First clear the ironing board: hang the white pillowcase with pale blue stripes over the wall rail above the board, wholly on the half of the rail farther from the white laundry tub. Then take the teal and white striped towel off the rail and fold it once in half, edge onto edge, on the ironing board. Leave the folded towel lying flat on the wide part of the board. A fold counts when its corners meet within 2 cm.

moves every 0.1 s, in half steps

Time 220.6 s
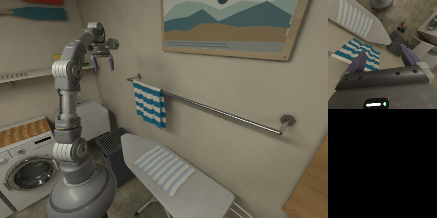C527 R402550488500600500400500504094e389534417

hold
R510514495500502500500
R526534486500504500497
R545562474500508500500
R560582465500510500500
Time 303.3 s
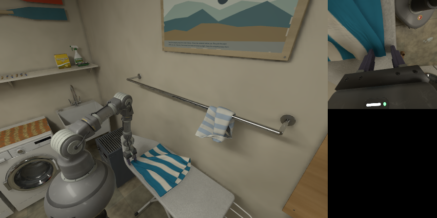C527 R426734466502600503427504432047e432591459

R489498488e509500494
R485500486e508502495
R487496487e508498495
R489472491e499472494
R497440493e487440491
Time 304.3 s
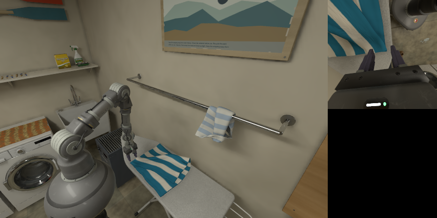C527 R432716459502600502427503432047e432573451

R621488437
R625496435499500502500
R625498435
R626500436497500501500
R627500434
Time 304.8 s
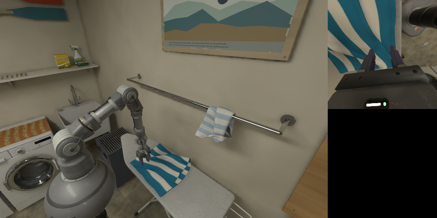C527 R459715445501600501427502432044e446572438

R625500435
R625500435
R625500435499500502497e543520451
R625500435e540526457
R623498438
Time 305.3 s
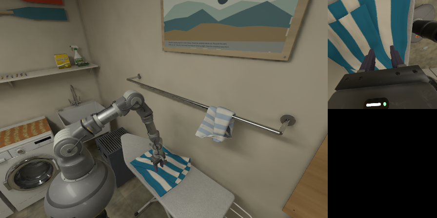C527 R485715431500600500427500432044e456576427

R617500439
R603498447498500499500
R580500456
R549498475
hold
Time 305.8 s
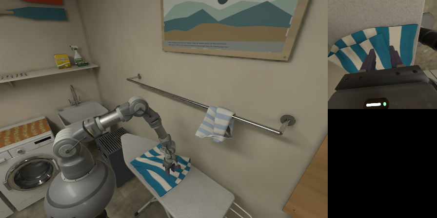C527 R503715422499600500427499432041e462582420

R507498497
hold
hold
R503516499501492498500
R507534497502484497500
R509556496505476496500
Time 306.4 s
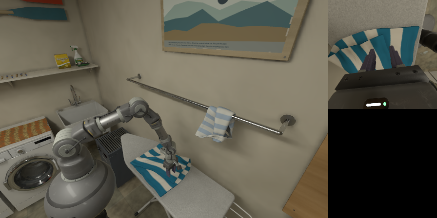C527 R504717422500600500429500429041e464584418

R510564495505474496500
R508564495504478498500
R507560497502486497500
R503554499
R501548498
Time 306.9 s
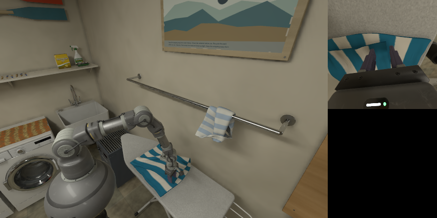C527 R506731421502600502440503420041e468596414

R501532498
R498516499500500500486
R501504503
R501500503500500500490
R504500505500500500490
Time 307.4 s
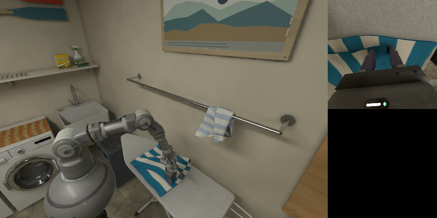C527 R506735421502600503440503420037e469600414

R506500509500500500490
R508500510500500500490
R509500513500500500490
R509500513500500500490
R506500509500500500492
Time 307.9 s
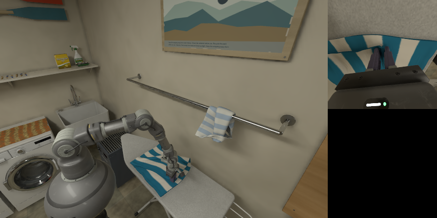C527 R508735423502600503440503420016e468601415

R503500507500500500492
R502500504500500500490
R502500504500500500490
R500498500500500500495
R497488493
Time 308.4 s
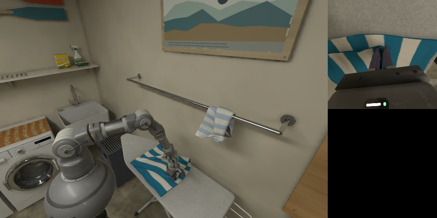C527 R508734424502600503440503420010e468601416

R491478487500500500495
R486470481
R486470481
R490478486
R494488494500500500490
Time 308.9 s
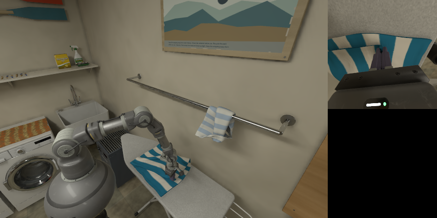C527 R506729421502600503440503420005e468595414

hold
hold
R500500500
hold
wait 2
R483496482501506498500
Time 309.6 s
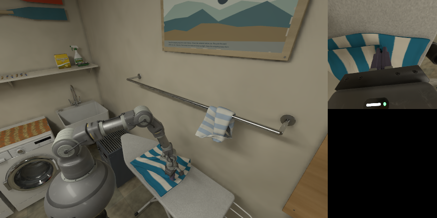C527 R506729421502600502440503420005e468594414

R467494462501514498500
R451490443500522500500
R443490433502526501500
R442496432501526503500
R446504437502522501500
